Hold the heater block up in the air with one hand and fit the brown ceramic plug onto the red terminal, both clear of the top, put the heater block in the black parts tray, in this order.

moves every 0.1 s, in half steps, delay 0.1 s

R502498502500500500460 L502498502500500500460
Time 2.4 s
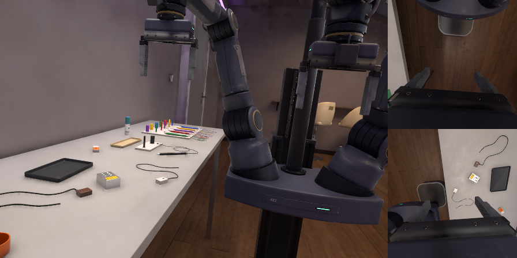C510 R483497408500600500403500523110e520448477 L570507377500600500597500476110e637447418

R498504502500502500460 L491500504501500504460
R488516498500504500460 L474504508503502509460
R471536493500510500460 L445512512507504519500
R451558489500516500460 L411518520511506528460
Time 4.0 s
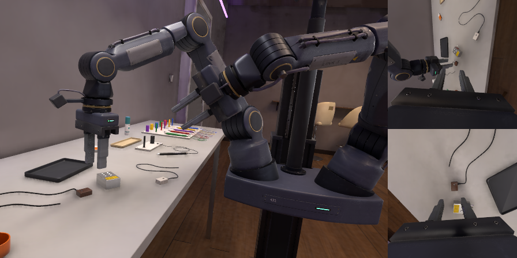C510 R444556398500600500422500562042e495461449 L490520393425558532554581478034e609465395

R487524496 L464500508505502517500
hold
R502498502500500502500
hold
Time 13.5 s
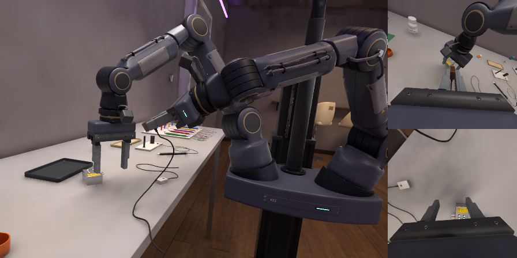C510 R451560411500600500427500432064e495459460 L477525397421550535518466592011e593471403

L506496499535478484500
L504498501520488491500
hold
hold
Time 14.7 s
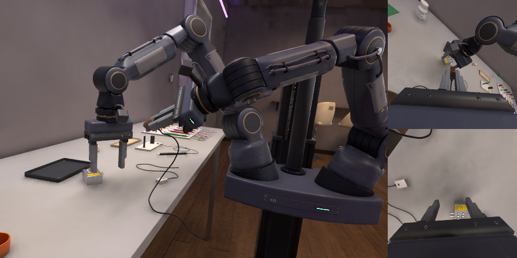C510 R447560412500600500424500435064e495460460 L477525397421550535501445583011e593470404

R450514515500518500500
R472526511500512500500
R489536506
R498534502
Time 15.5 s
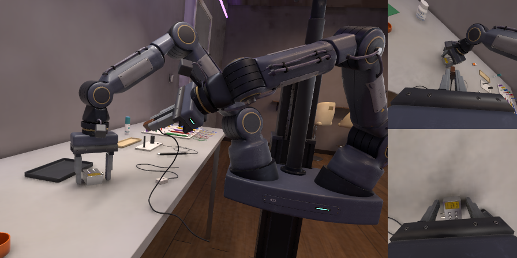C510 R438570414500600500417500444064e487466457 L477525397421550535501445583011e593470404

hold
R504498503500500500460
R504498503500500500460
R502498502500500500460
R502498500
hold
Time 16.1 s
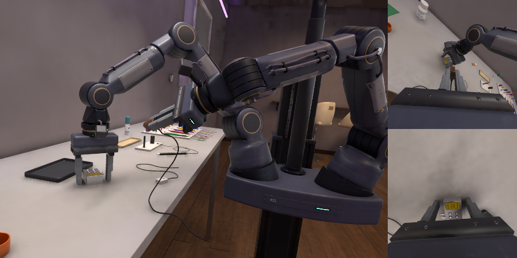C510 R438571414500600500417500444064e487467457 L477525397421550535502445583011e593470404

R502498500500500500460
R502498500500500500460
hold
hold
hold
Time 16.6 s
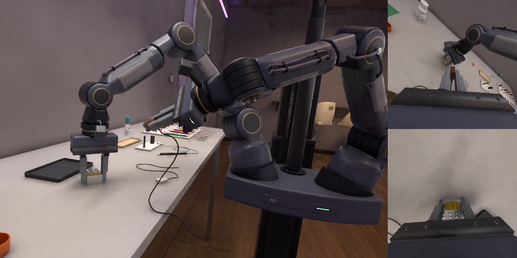C510 R438571414500600500417500444039e487467456 L477525397421550535502445583011e593470404

R502480502
R504458501496502499500
R509428494486518498500
R517408487473536493500
R524406480460554487500
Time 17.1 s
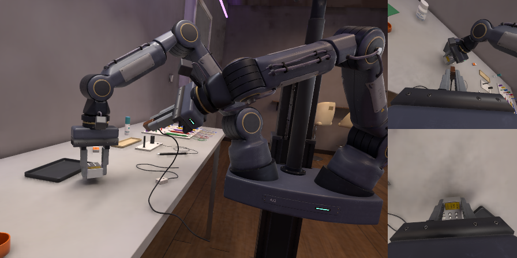C510 R439564413501600496415499448039e490464459 L477525397421550535502445583011e593470404

R527422476450562483500 L502498502
R527434474447568478500 L497500504
R527440474446566472500 L493504507
R527446474445564466500 L482512511500500498500
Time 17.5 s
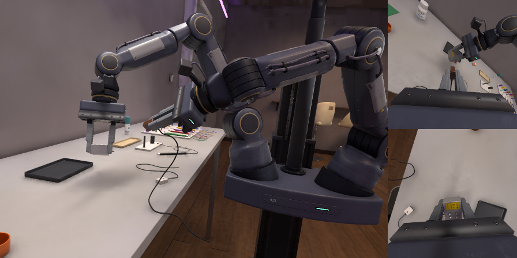C510 R444547409504593464401499488039e501456467 L477525397421550535502445583011e593470404

R527452474446560462500 L473518513
R525458476447556458500 L469520517
R524462478451550459500 L469518517500502500500
R517470485461538467500 L475514514
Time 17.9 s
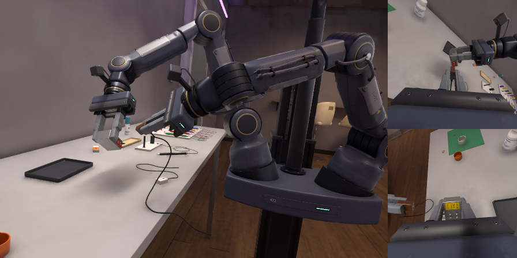C510 R449538403502572431408528526039e508452471 L472529399422551535501444583011e588474405

R510480492475524479500 L486508508
R507490497486512489500 L495502503500500500500
hold
hold
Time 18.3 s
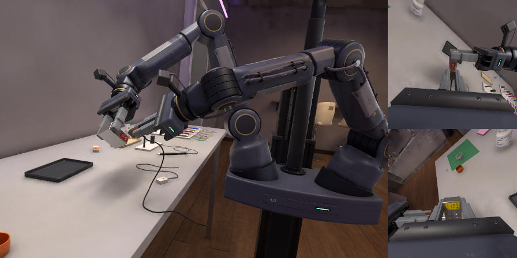C510 R451534401498556417421549535039e509451471 L468531401422551536502444583011e584478406

hold
hold
L501498504500498500500
L499498504
L497500506
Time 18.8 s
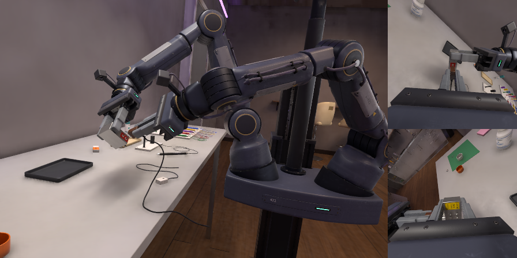C510 R451534401498556417421550535039e509451471 L467531401422551535501444583011e584478406

L495502505
L495502505
L495502505
L495504505
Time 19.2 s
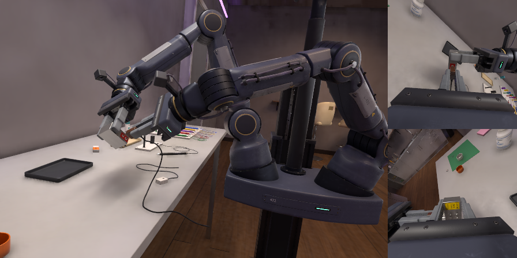C510 R451534401499556417421550535039e509451471 L466532402422552535501444583011e583478407

L495504505
hold
hold
hold
L497502506
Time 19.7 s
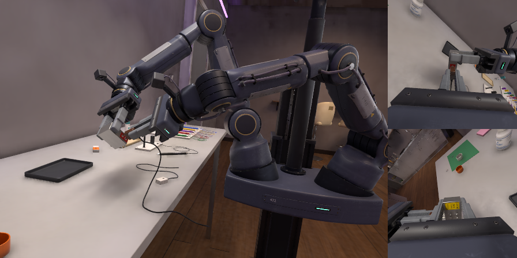C510 R451534401498556417420549535039e509451471 L465532402422552535501444583011e582480407

R504496501498500498500 L490506508
R506496501499500496500 L486508510
L486510510
R511494498499498496500 L486510508
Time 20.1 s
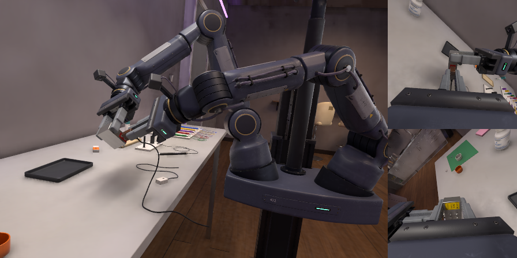C510 R450534401498556418421549536039e509452471 L463533403422552536501444583011e581481408

L486510510
R515492497497498493500 L488510510
R513494496497498493500 L488510508500498502500
hold
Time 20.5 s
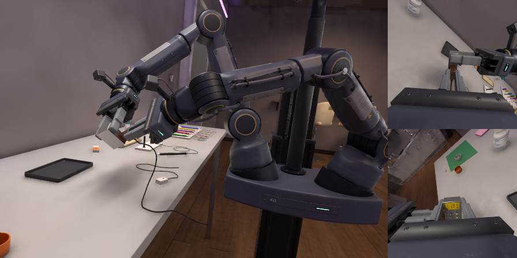C510 R449534401497557418421549536039e509452471 L462534404422551536501444583011e579482408

R515492495
R517492497497498495500 L501502504
R517492497498498498500 L508500501
L510496500
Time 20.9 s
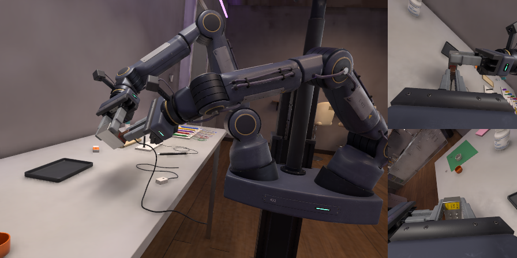C510 R450534401498556417421550536039e508452471 L462534404422551535501444583011e580482408

R509494497500498500500 L513492496
L511494498
hold
hold
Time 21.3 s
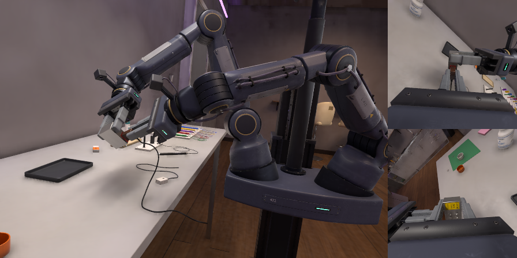C510 R451534400499556417421550534039e509451471 L464533403421551535501444583011e581480407

L506496501500502500523
hold
hold
L504496501500500500500
hold
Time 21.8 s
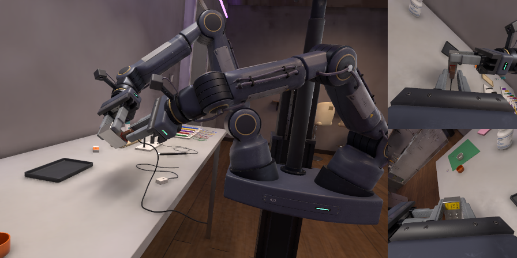C510 R451534401499556417421550535039e509451471 L464533403422551535501444583031e581480407

hold
L506498501
L513492498
R501498504 L524484492
R488506508502502498500 L542472483
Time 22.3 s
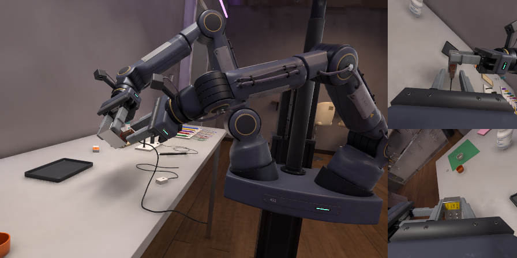C510 R451534401499556417420550535039e509451471 L465533403422551535501444583034e582480407

R470514519507506495500 L557464478
R440526538527518485500 L564458473
R415536556548530472500 L562460475
R396544567559540466500 L548468480
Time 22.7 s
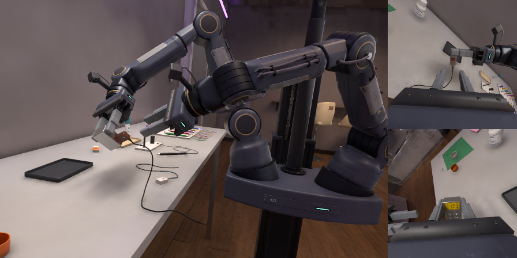C510 R444537404498563422425550543039e506453471 L475526398421551535501444583034e590472405

R391552572565546465500 L533478488
R393558572564550471500e422554461 L517490495
R398562571563550477500
R404564570560550484500
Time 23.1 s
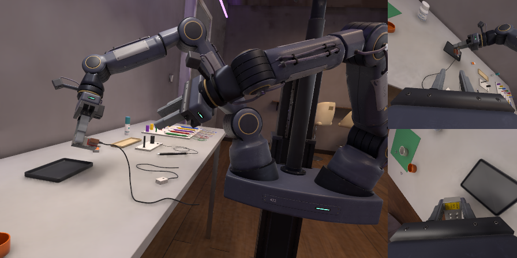C510 R423548418498590457455537581039e492461465 L481521395421551535501444583034e597467404

R414562562555546488500
R437546547542534491500
R459530533527522495500
R483512517513512498500
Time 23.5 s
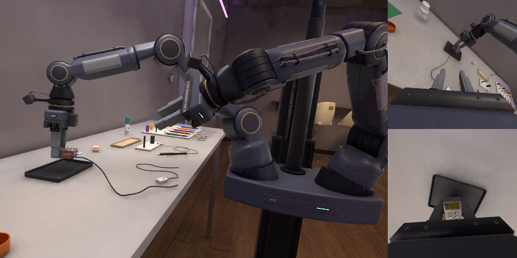C510 R405560430500600494486506599039e478477453 L482522395422551535501444583034e597467404

R497502506504504499500
hold
hold
R504506501
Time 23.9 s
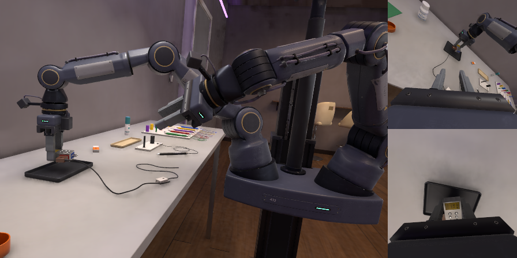C510 R402562432501600500491500600039e475481451 L482522395422551535501444583034e597467404

R506516501
R506526503
R506528503
R504524503
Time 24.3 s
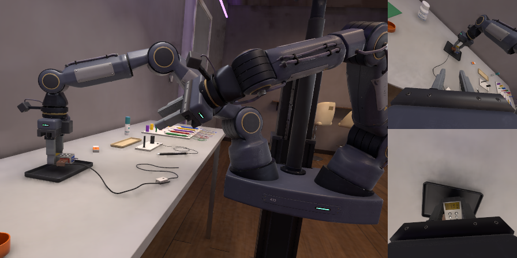C510 R403566432501600500490500600039e475482451 L482522395422551535501444583034e597467404

R504516501
hold
hold
hold
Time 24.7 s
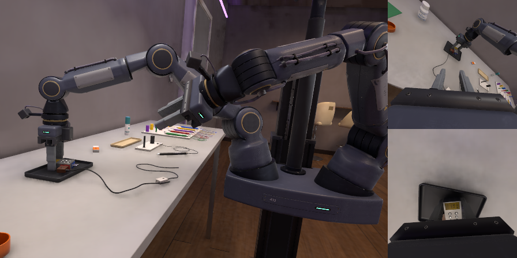C510 R403570432501600500490500600039e474483451 L482522395422551535501444583034e597467404

R504498503500500500517
hold
hold
hold
R502498500
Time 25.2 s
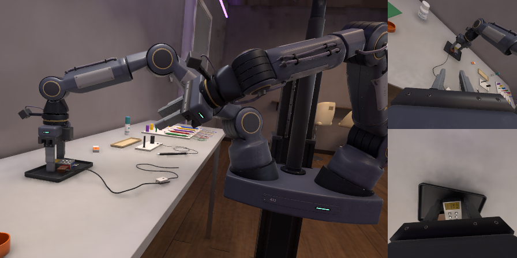C510 R403570432501600500490500600056e474483451 L482522395422551535501444583034e597467404

hold
R502492500
R502478500
R504454503
R508426503
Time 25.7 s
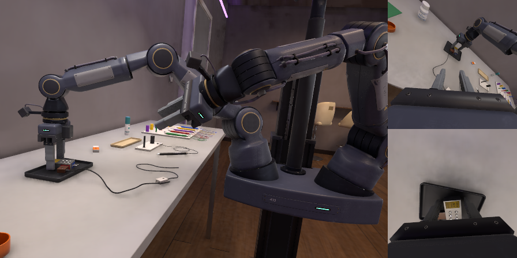C510 R403567432501600500490500600056e474483451 L482522395422551535501444583034e597467404

R516410503
R530406505
R533422506
R527442507
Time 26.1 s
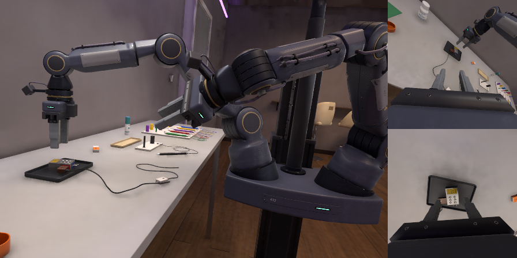C510 R407550433501600500491500600056e479475452 L482522395422551535501444583034e597467404

R516470503
hold
hold
R504498503
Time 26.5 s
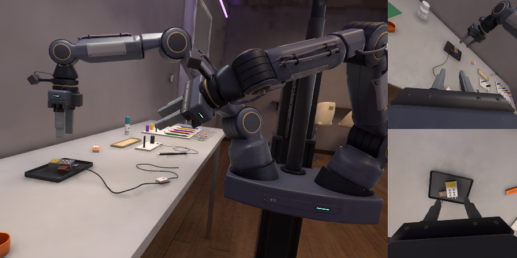C510 R409545433501600500490500600056e483471454 L482522395422551535501444583034e597467404

hold
hold
hold
hold
hold
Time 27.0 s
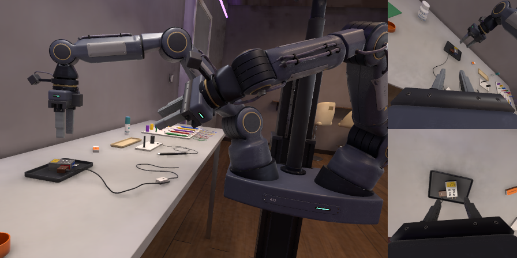C510 R409545433501600500490500600056e483470454 L482522395422551535501444583034e597467404

hold
hold
hold
hold
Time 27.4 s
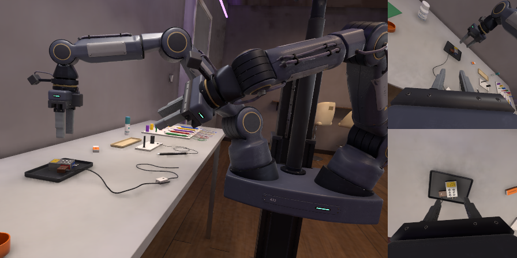C510 R409545433501600500490500600056e483470454 L482522395422551535501444583034e597467404

done
